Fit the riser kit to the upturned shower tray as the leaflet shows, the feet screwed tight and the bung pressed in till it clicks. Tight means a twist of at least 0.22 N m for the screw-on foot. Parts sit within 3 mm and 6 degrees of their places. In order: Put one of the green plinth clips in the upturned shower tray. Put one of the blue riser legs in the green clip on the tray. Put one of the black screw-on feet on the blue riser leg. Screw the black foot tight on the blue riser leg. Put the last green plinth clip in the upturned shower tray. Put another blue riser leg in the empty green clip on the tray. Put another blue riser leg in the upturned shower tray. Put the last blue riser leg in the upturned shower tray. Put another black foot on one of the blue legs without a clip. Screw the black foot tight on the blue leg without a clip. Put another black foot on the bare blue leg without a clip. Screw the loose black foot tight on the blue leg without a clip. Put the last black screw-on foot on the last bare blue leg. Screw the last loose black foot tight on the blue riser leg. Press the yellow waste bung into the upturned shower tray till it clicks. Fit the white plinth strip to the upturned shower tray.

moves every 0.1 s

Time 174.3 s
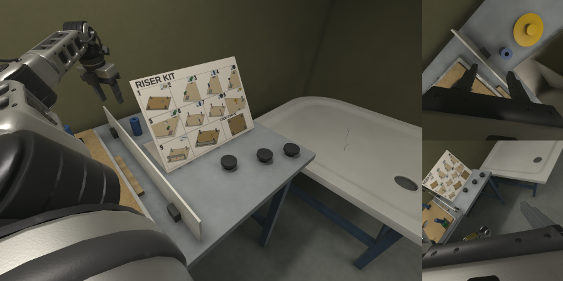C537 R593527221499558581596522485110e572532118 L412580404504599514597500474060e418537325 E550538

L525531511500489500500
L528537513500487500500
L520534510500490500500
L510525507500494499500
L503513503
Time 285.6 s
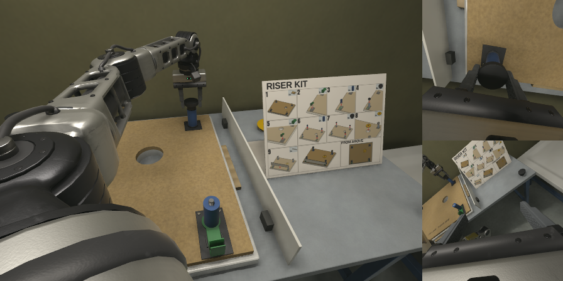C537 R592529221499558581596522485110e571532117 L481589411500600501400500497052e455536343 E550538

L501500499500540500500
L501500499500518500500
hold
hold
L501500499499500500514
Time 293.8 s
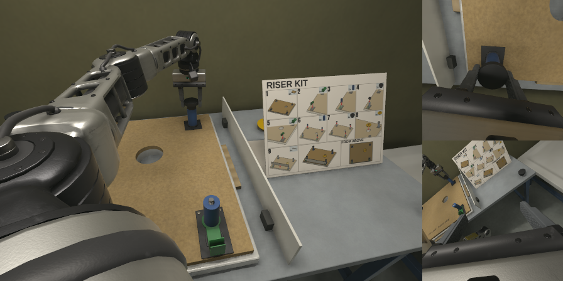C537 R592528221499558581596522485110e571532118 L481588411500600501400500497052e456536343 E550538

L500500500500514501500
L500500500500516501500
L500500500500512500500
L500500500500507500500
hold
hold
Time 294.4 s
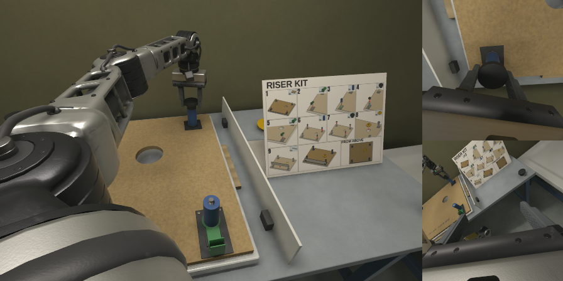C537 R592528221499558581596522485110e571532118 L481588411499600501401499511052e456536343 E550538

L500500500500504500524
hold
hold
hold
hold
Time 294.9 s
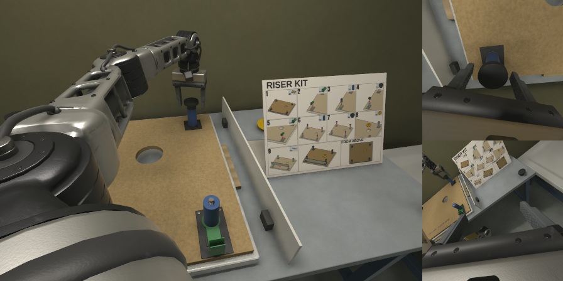C537 R592528221499558581596522485110e571532118 L482588411499600501401499515076e456536343 E550538

hold
Re504506502 L500488499
L500475499
L499460497
L499450495500501500500
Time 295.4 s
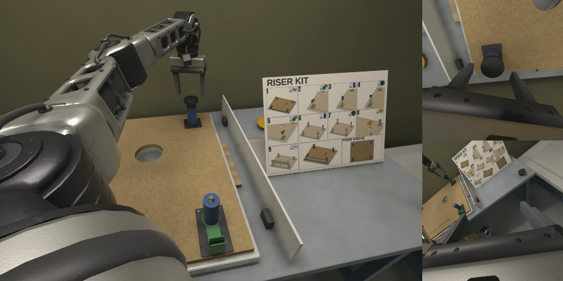C537 R592526221499558581596522485110e573532118 L481573410500600501401499515076e456531343 E550538

L499446491
L500447488
L502452486
L506459486499498500500
L512468486499494500500
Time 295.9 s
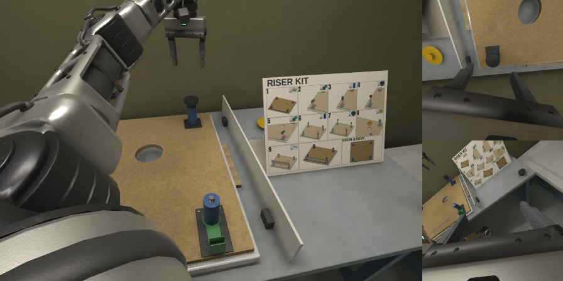C537 R592526221499558581596522485110e573532118 L483548403500600501401500513076e456521342 E550538

L517477486500490501500e504488498
L523487485500486501500e503491499
L528494485500483500500e505495500
L531499485500482499500e506498501
L531500485499481499500
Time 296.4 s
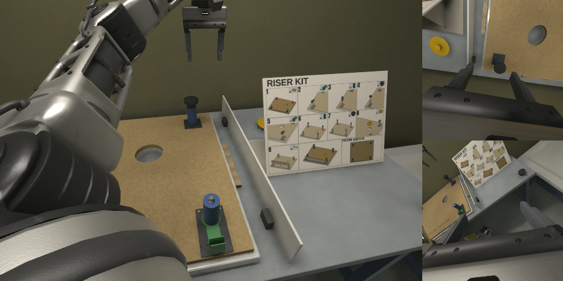C537 R592526221499558581596522485110e572532118 L497543395499600501401499484076e459518342 E550538

L532500485499481500500
L532500485500481500500e512495500
L532500485500481499500e510491498
L531500485500481499500e511493498
L532500485500481500500e516495499
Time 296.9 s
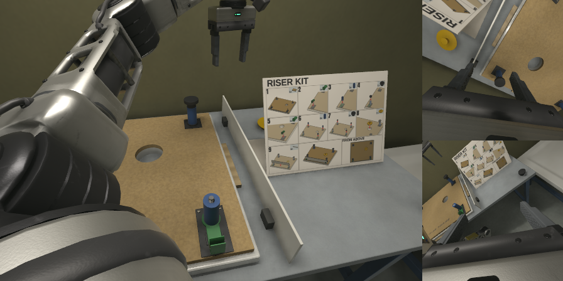C537 R592526221499558581596522485110e572532118 L513542388499600501412500453076e465515342 E550538

L532501486500481500500
L531500486500481499500
L531500485499481499500
L532500485499481499500
L532500485500481500500
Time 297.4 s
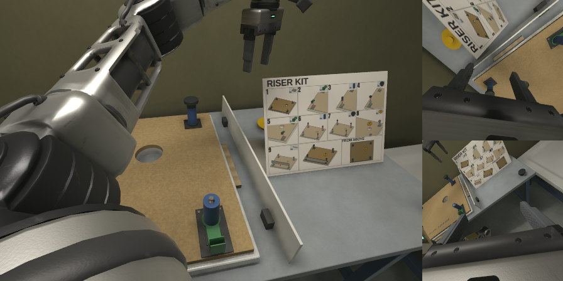C537 R592527221499558581596522485110e572532118 L530543380500600500434499425076e476514341 E550538

L532500485500481500500
L532500485500481499500
L531500485500481499500
L531500485500481500500
L532500485500481500500
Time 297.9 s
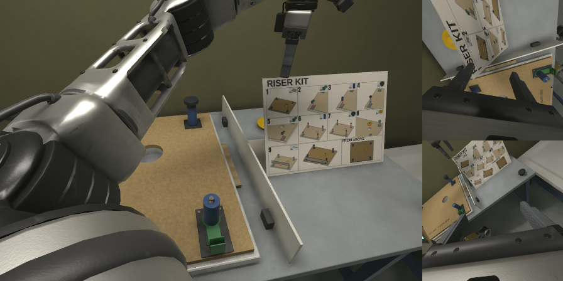C537 R592527221499558581596522485110e572532118 L548543372500600500465500406076e490512337 E550538

L531500486500482500500
L524500489500485500500
L517500492500489500500
L509500496500494499500
hold
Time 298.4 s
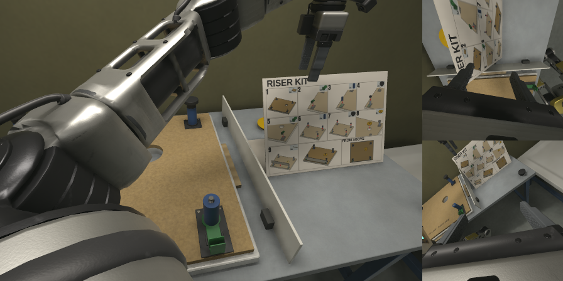C537 R592527221499558581596522485110e572532118 L559543367500600499489499401076e501511332 E550538

L500500500
hold
B500500499
B500500493
B500500480
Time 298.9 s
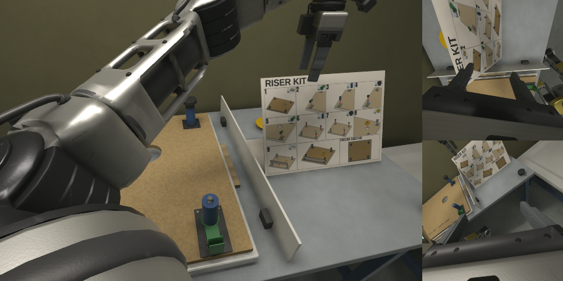C537 R592527221499558581596522485110e573532118 L559543367501600499489499401076e500511332 E550538

B500500465
L502500499 B500500452
R500500499 B500500443
R500500499 B500500435
R500500499 L500500500 B500500430
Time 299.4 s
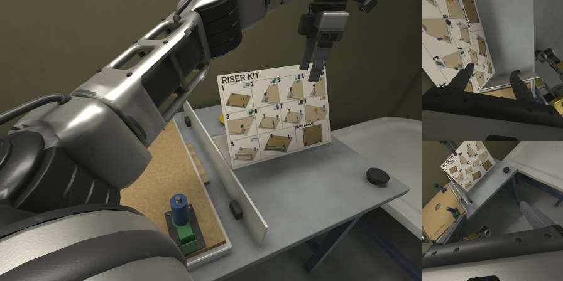C537 R592527221499558581596522485110e575532120 L560543367501600499489499401076e498511332 E550538

B500500427
B500500428
B500500433
B500500441
B500500450
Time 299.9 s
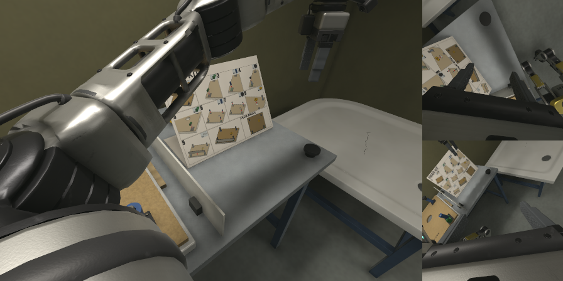C537 R592527221499558581596522485110e574532119 L560543367500600499489499401076e499511332 E550538

B500500461
B500500475
R500500501 L499500501 B500500489
R500500502 L498500501
hold
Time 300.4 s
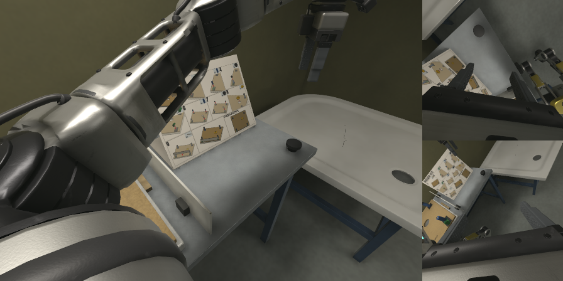C537 R593527221499558581596522485110e572532118 L559543367500600500489500401076e501511332 E550538

hold
hold
L500500500
B508500499
B523500498
B538500496
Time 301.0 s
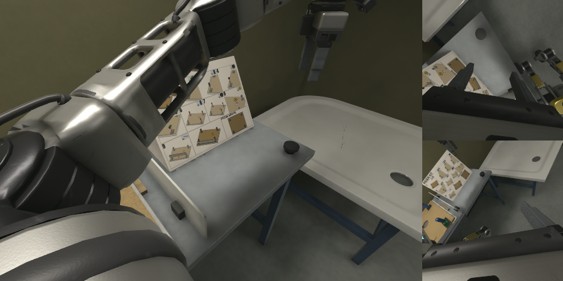C537 R593526221500558581596522485110e571532117 L560543367501600500489500401076e499511332 E550538

B545500496
B542500496
B531500497
B514500498
hold
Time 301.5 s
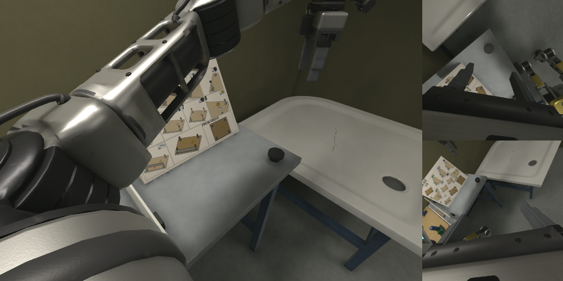C537 R592527221499558581596523485110e572532118 L559543367500600499489499401076e500511332 E550538

hold
hold
hold
hold
hold
L500510501
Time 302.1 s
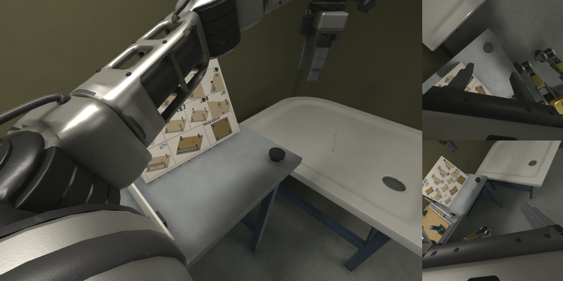C537 R593527221499558581596522485110e572532118 L559543367501600499489500401076e500511333 E550538

L499522502500499500500
L498536503
L498545504500498500500
L498551505500498500500
L498551505500498500500
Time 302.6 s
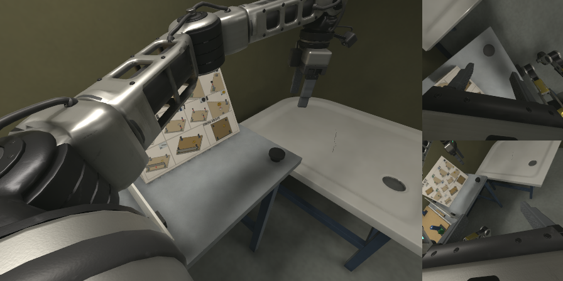C537 R593527221499558581596522485110e572532118 L559563369500600500491500400076e495521338 E550538

L498551504500498500500
L498551504
L498551505500498500500
L497550505
L498549504500498500500
